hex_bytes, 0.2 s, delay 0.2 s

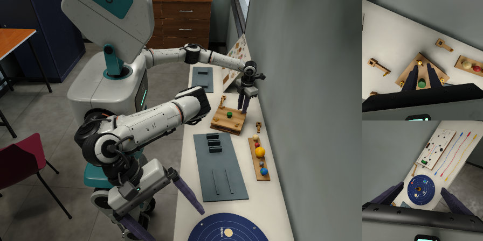R -17 583 283, 54 82 -19, -82 45 -36, 128. L 336 900 1103, 0 100 -1, 43 0 -90, 30. Base. Camera 986, 0 67 75, 100 1 0

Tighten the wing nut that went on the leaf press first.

8008008008008008000008197F18027F57F073EC46800800800
